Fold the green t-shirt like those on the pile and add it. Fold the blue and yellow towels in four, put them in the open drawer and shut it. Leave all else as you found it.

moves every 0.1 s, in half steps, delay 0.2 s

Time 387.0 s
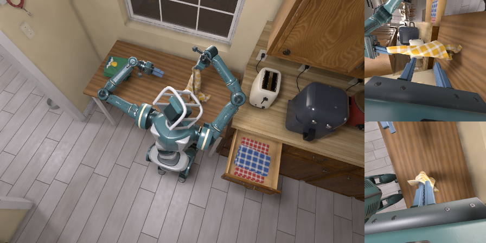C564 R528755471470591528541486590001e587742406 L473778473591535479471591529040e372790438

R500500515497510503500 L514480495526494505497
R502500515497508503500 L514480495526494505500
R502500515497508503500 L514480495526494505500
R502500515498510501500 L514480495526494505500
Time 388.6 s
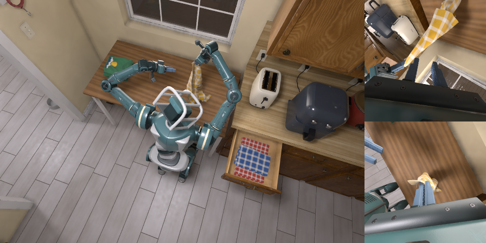C564 R529755480471591528558494581001e581743411 L495761472584546530451540577031e383774448

R502500507 L532480502526494505500
R500500506498504499500 L531480502526494505500
R500500506498504501500 L532480502526494505497e527462507
R500500506499504502500 L533480501526494505500
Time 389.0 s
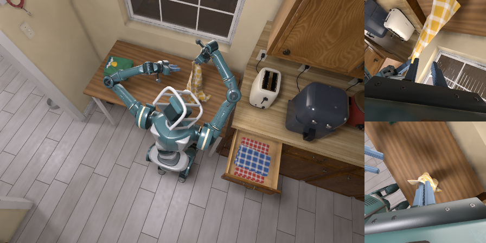C564 R529755482471591528560494580001e581743411 L501757472581543540447525581031e388767452

R500500506499504502500 L533480501526494505500
R500498506499504502500 L531478500528494505500
R500498506499504502500 L529480501526494505500
R501500504500504500500 L518488501
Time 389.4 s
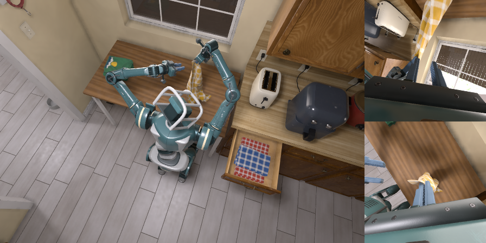C564 R529755483471591529563496578001e580743412 L508753472577537552443506582028e395759453

L506496500504500501500
hold
hold
hold
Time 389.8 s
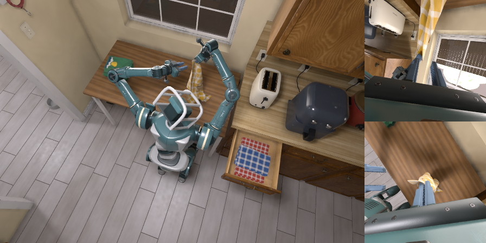C564 R529755484471591529564496577001e579743412 L511751472576534555442501581028e398757454

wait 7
L509500505497498505500
L517502507494496509497
L523504508493494511500
L521504508493494511500
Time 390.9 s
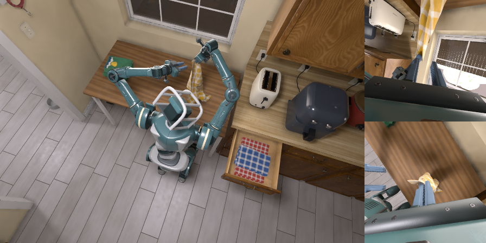C564 R529755484471591529564496577001e579743412 L512752473575537555441501581028e400755454

L521502508493494511500
L518502509493494511500
L521504508491494510500
L519504507492496508500
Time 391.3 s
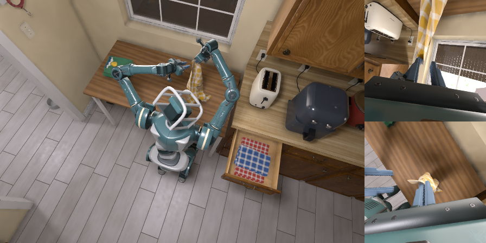C564 R529755484471591529564496577001e579743412 L516752474569546556437500578025e408750455

L518506509497498505500
L515510512499498502497e514494502
L515512514e510496501
L515512512
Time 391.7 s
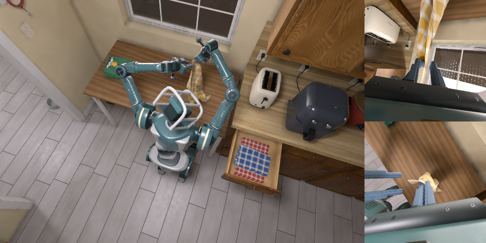C564 R530755484471591529564496577001e579743412 L521754477565552556435500576022e413747456

L515512512
L515512512
L515512514
L513510514
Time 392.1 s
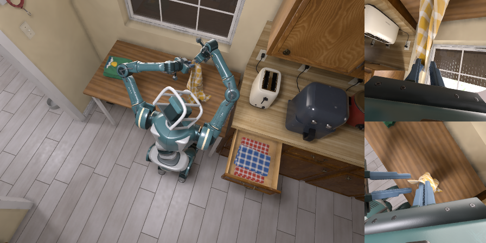C564 R530755484471591529564496577001e579743412 L524757479565552556435500576022e415748457

L508506508
hold
hold
hold
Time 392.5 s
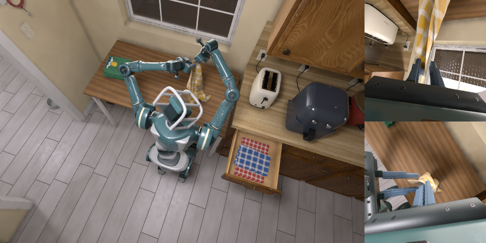C564 R529755484471591529564496577001e579743412 L526758481565551556435500576022e417748458

hold
L500502500500500500494
L502502501500500500478
hold
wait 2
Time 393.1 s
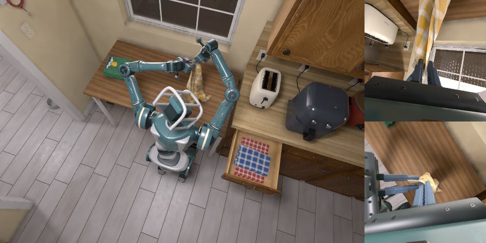C564 R529755484471591529564496577001e579743412 L526758481565551556435500576003e417748459

hold
hold
hold
hold
